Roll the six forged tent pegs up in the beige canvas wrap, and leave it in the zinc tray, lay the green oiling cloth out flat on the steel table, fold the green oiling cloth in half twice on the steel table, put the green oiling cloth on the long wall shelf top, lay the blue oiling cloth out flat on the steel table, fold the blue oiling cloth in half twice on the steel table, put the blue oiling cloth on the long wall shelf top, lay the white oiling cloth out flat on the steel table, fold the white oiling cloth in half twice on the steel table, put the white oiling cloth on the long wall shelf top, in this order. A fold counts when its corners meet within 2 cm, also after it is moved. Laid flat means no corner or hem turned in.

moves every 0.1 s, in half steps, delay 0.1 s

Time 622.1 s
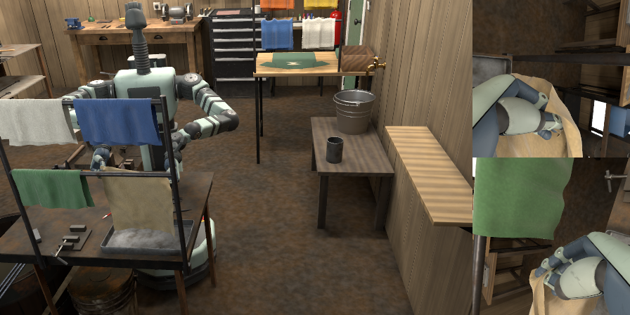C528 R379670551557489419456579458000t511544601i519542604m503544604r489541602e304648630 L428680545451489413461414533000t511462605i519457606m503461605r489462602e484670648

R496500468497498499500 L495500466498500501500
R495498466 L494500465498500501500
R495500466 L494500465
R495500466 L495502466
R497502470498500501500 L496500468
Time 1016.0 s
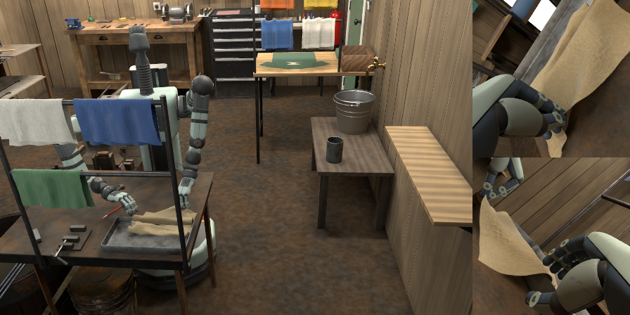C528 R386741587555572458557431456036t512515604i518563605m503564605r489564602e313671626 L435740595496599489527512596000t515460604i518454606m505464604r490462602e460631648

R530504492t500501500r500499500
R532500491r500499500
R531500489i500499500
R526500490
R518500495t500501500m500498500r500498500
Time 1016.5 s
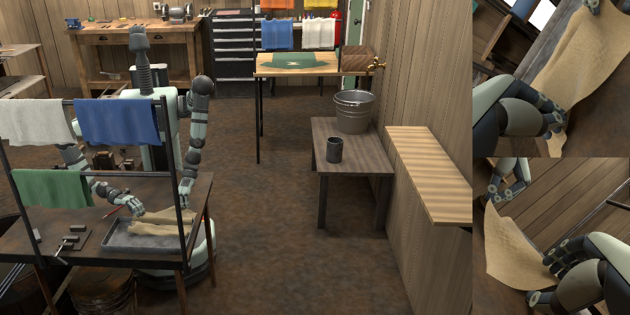C528 R394742584557571458557429458035t512516604i518563605m503563605r490563602e319674625 L435740595496599489527512596000t515460604i518454606m505464604r490462602e460631648

R509496500t501504500i500498500r500496500
R504496502t501514498i499493499m500496499r500495500
R502494503t502523494i499487497m500493498r500495500
R500492504t502523492i499486496m500492498r500496500
R499490507t502516494i500489497m500493498r500495500
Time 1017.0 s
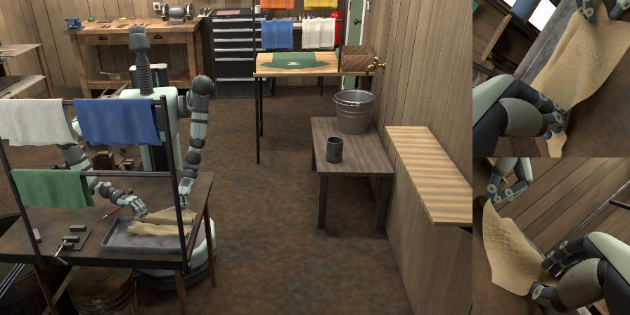C528 R396742584557571458557429458009t514533601i517552603m503557604r490557602e319673624 L435740595496599489527512596000t515460604i518454606m505464604r490462602e460631648

R500488509t501508497i500493498m500494499r500495500
R500488509t501507498r500496500
R500490509t501508497i500492498m500496500r500496500
R499492507t500507498i500492498r500497500
R501494506t500503499i500493499r500497500
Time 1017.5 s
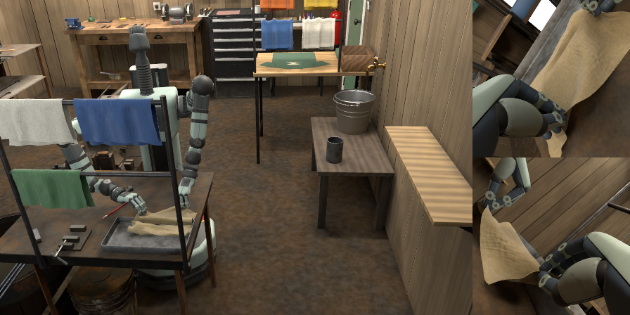C528 R396739585557571458557429458000t515539600i517550603m503551603r490551602e319671625 L435740595496599489527512596000t515460604i518454606m505464604r490462602e460631648

R500496504t499500500i500496499m501498500r500497500
Rt499497502i500497500m500499501r500497500
Rt499496502i500499500m500500501
Rt499496502
Rt499497501r500498500
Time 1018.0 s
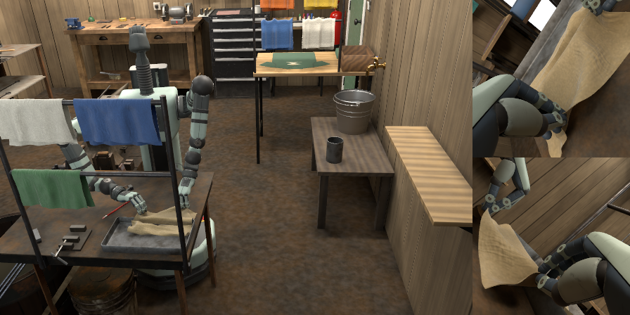C528 R396739586557571458557429458002t514534602i518548604m503549605r489547603e319670625 L435740595496599489527512596000t515460604i518454606m505464604r490462602e460631648

Rt499497501
Ri500501501
Rt500498501
Rt500498501
hold
Rr500499499
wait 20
Rt500499500i500501500r500501500
R500500500t500497500i500503500m500502501r500505501
Rt500496500i500504500m500504500r500509500
Rt500496500i500504500m500504500r500509500
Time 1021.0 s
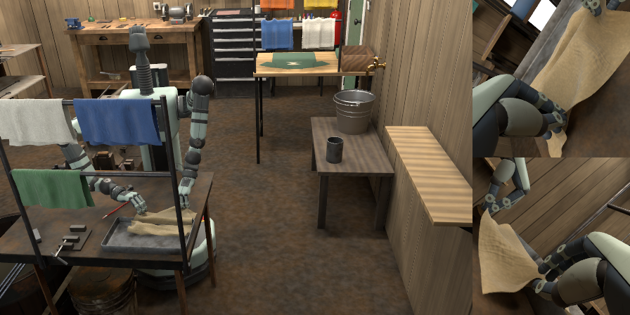C528 R396739586557571458557429458010t513528604i518551605m503551605r489547602e319670625 L435740595496599489527512596000t515460604i518454606m505464604r490462602e460631648

Rm500503500
hold
R501500502t500497500i500503500m500502500r500502500
R501502502i500502500
R503504501t500496500i500503500m500503500r500503500
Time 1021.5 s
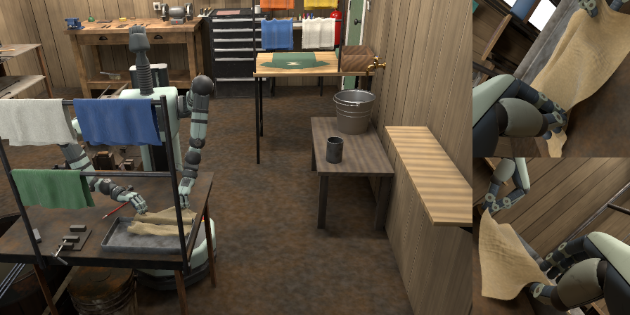C528 R396739586557571458557429458018t513524604i518554605m503554605r489555602e319671625 L435740595496599489527512596000t515460604i518454606m505464604r490462602e460631648

R502504499i500503500m500503500r500503500
R504504500t500497500i500503500m500504500r500503500
R505504502t500497500i500504500m500504500r500503500
R509502500t500497500r500503500
R513500499m500502500
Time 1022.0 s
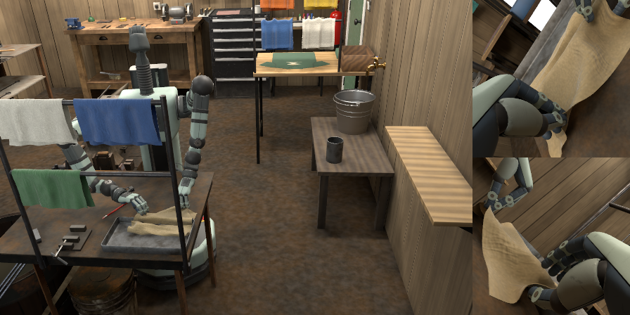C528 R397741585557571458557429458028t512519604i518560605m503560605r489560602e320672624 L435740595496599489527512596000t515460604i518454606m505464604r490462602e460631648

R519500501t500498500i500502500m500502500r500502500
R522500502
R520498503i500501500
R513498502
R506498503t500502500i500497500m500497500r500498500
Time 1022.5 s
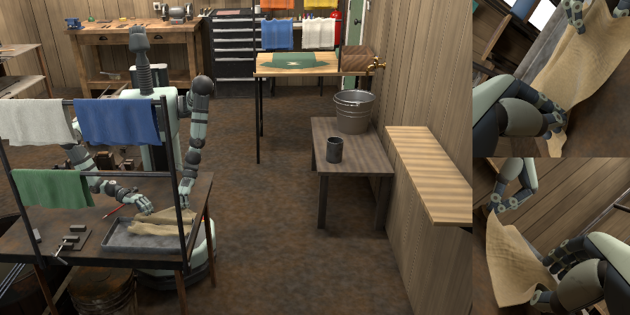C528 R402741585557571458557429458033t512517604i518562605m503562605r489562602e323673624 L435740595496599489527512596000t515460604i518454606m505464604r490462602e460631648

R501496506t501506500m500499500r500495500
R499494507t500501500i500499500r500499500
R499492507t500502500i500498500m500497500r500498500
R499490507t500501500i500499500m500499500r500496500
R499490507t501510498i500495499m500498499
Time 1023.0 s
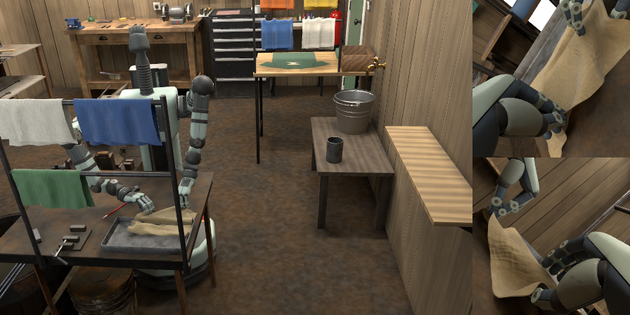C528 R403740586557571458557429458028t513520604i518560605m503560605r489560602e323672624 L435740595496599489527512596000t515460604i518454606m505464604r490462602e460631648

R498492505t500501500i500498500m500498500r500498500
R498496505t500500501m500499500r500498500
R498496505t500507499i500496500m500497500r500497500
Rt500499500i500499500m500499500r500501500
Rt500504499i500497500m500499500r500499500
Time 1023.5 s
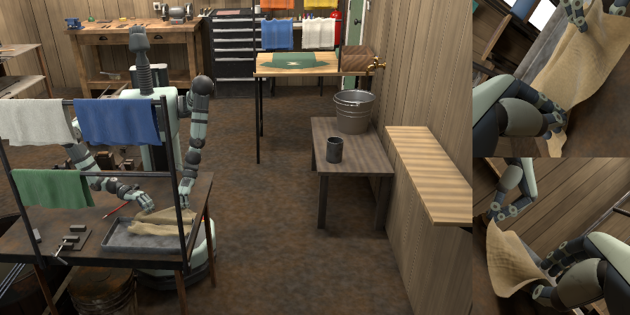C528 R403738587557571458557429458019t513525604i518556605m503557605r489554602e323671624 L435740595496599489527512596000t515460604i518454606m505464604r490462602e460631648

Rt500496501i500501501m500499501r500502500
Rt500497501
Ri500501500
hold
hold
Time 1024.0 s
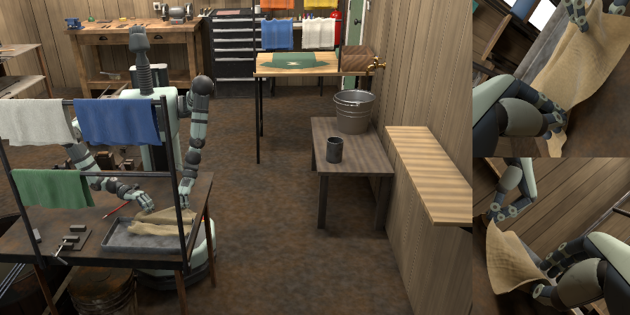C528 R403738587557571458557429458020t513523605i518555605m503556606r489556602e323670624 L435740595496599489527512596000t515460604i518454606m505464604r490462602e460631648

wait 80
R499498503t500501500i500499500m500499500r500499500
R498498505
R499498510500502500500t500502500i500498500m500498500r500498500
R498496513500504500500t500504499m500498499r500495500
R498496513t500502500m500498500r500498500
R498496513500504500500t500504499i500498499m500498499r500496500
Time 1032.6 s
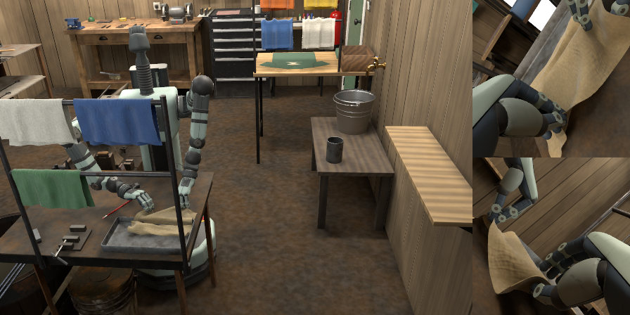C528 R402738589556571457556430457015t513526604i518553605m503553605r489553602e322670624 L435740595496599489527512596000t515460604i518454606m505464604r490462602e460631648

R499496514500504500500t500500501i500499500m500499500r500501500
R500496516499504498500t500502500i500498500r500498500
R499498514500504500500t500507498i500496499m500498499r500496500
R501498513500504500500t500501500i499500500m501500500r500499500
R500498512t500497500i500501500m500500501r500502500
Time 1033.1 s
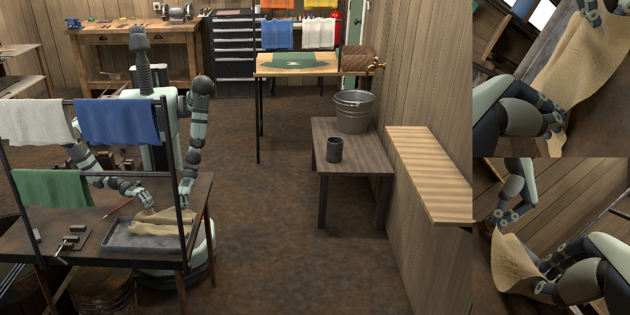C528 R402737592554571455555430455007t513531604i518550605m503551604r489549602e322671624 L435740595496599489527512596000t515460604i518454606m505464604r490462602e460631648

R500498509500502500500t500496501i500502501
R498498505
R500498504
hold
hold
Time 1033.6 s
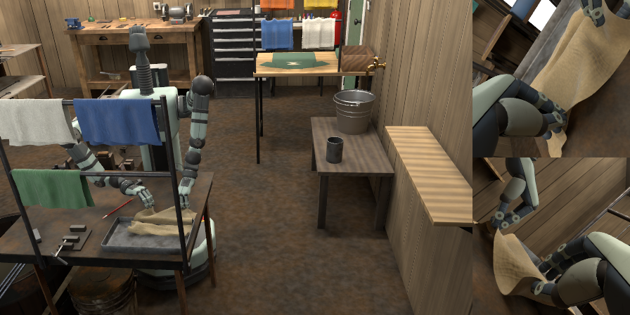C528 R402737593554571455554430454012t513527604i518551606m503551606r489552602e322671624 L435740595496599489527512596000t515460604i518454606m505464604r490462602e460631648

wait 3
Ri500499500m500499500
hold
R499500503t500502500i500498500m500498500r500498500
R499502503t500505499i500497499m500498499r500495500
R498504501t500501500i500498500m500498500r500498500
R498504501t500501500i500499500m500499500r500497500
R499504503t501507498i500496499m500497499r500495500
R499504503t500500501i500499500m500498500r500498500
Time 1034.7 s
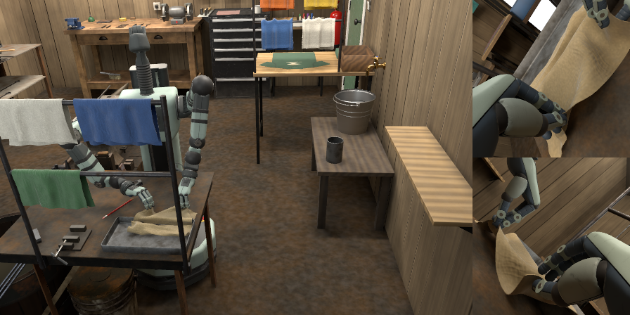C528 R402738593554571455554430454007t513530604i517549605m503549606r489548602e322673624 L435740595496599489527512596000t515460604i518454606m505464604r490462602e460631648

R499504503t500502501i500496500m500495500r500496500
Rt499502501r500494500
Rt500505500i500495500m500495500
Rt500506500i500495500m500495500r500495499
R498500501t500507500i500494499m500494500
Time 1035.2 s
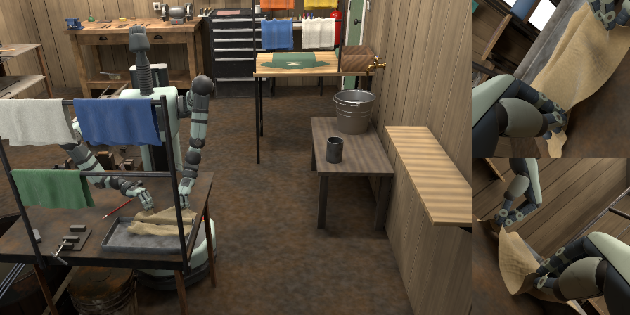C528 R402739594554571455554429454000t513533605i518545606m503543606r489540603e322673624 L435740595496599489527512596000t515460604i518454606m505464604r490462602e460631648

Rt500509498i500496499m500498499
Rt501518494i499490497m501494497
Rt503530488i498484493m501490495
Rt504535483i497480490m501488494
hold
